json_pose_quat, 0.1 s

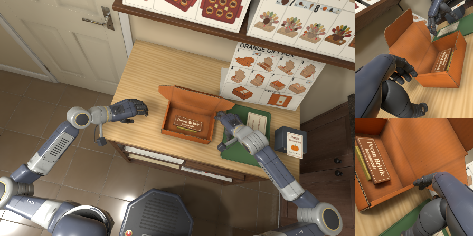R 545 -152 1021, 8 -7 -99, 82 57 2, 96, tips 15 -12 123, 24 106 124, 6 106 126, -10 40 66, -22 39 60. L 484 216 1062, 25 -34 -90, -53 73 -43, 53, tips 15 -13 125, 21 -81 125, 4 -81 125, -13 -81 122, -28 -84 109. Base. Camera 207 63 1876, 36 -1 -93, 23 -97 9
{"right": {"position": [0.545, -0.152, 1.021], "rotation": [0.053, 0.462, 0.885, -0.014], "gripper": 0.096, "thumb": [0.015, -0.012, 0.123], "index": [0.024, 0.106, 0.124], "middle": [0.006, 0.106, 0.126], "ring": [-0.010, 0.040, 0.066], "little": [-0.022, 0.039, 0.060]}, "left": {"position": [0.484, 0.216, 1.062], "rotation": [0.069, -0.301, 0.928, -0.207], "gripper": 0.053, "thumb": [0.015, -0.013, 0.125], "index": [0.021, -0.081, 0.125], "middle": [0.004, -0.081, 0.125], "ring": [-0.013, -0.081, 0.122], "little": [-0.028, -0.084, 0.109]}, "base": [0.000, 0.000, 0.000]}

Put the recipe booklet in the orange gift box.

{"right": {"position": [0.547, -0.191, 1.020], "rotation": [0.057, 0.391, 0.918, -0.013], "index": [0.023, 0.105, 0.124], "middle": [0.006, 0.106, 0.125], "little": [-0.021, 0.039, 0.060]}, "left": {"position": [0.485, 0.216, 1.062], "rotation": [0.069, -0.301, 0.928, -0.206], "thumb": [0.016, -0.014, 0.125], "middle": [0.004, -0.080, 0.124], "ring": [-0.013, -0.082, 0.122], "little": [-0.027, -0.083, 0.109]}}
